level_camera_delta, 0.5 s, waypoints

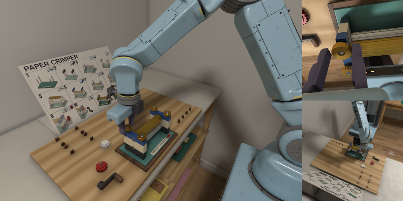R -60 342 413, 0 100 0, 51 0 86, 35. Camera 1277, 1 52 85, 100 -2 0

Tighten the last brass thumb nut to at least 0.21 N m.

R496500499500476500465
